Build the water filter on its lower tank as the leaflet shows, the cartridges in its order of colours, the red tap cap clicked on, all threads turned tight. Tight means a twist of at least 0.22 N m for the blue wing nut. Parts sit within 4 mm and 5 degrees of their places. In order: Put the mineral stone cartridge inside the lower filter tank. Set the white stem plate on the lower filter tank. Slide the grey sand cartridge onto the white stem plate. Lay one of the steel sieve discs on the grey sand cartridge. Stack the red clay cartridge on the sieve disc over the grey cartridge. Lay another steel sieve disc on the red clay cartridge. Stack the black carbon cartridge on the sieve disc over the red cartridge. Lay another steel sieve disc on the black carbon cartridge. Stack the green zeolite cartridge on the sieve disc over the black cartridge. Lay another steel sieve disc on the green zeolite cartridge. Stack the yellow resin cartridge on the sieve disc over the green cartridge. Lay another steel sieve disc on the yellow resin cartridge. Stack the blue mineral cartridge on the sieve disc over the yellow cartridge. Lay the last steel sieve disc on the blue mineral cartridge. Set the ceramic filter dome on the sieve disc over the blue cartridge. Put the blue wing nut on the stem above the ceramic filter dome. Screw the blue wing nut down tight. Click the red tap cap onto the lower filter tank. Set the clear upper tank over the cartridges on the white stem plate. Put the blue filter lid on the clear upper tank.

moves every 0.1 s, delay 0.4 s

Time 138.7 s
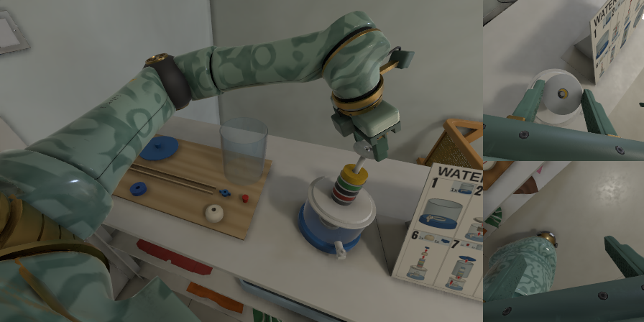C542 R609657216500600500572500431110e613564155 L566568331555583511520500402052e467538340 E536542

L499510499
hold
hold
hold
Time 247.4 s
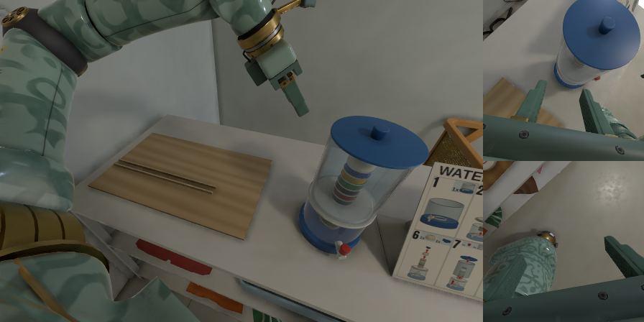C542 R609656216500600500572500431110e613563154 L525549341557582507513500401048e427522335 E536542

hold
hold
hold
L499499500
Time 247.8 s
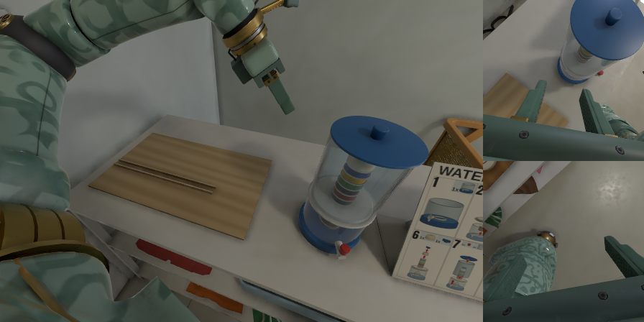C542 R609656216500600500572500431110e613563154 L521549343556582507513500401048e422524334 E536542

hold
hold
hold
hold
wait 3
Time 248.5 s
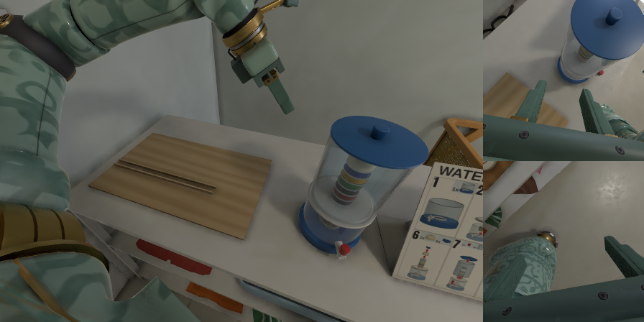C542 R609656216500600500572500431110e613563154 L521549343556583507513500401048e422524334 E536542

hold
hold
hold
hold
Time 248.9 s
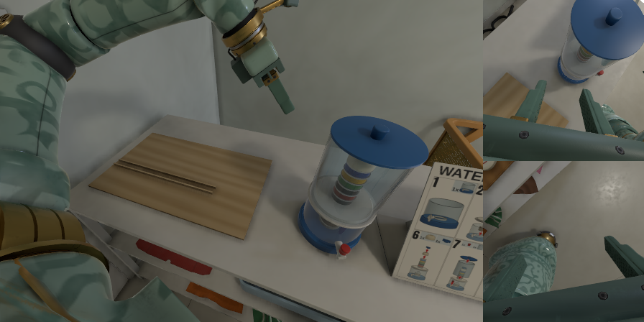C542 R609656216500600500572500431110e613563154 L521549343556583507513500401048e422524334 E536542

hold
hold
hold
hold
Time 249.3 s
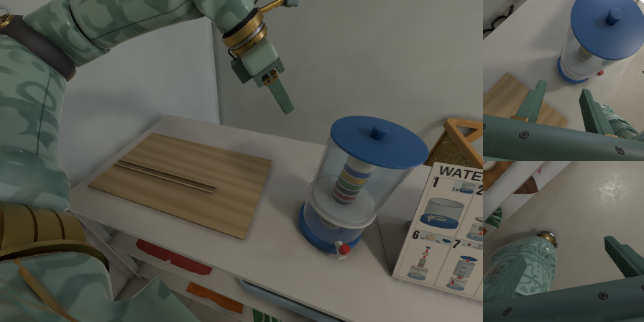C542 R609656216500600500572500431110e613563154 L521549343556583507513500401048e422524334 E536542

done
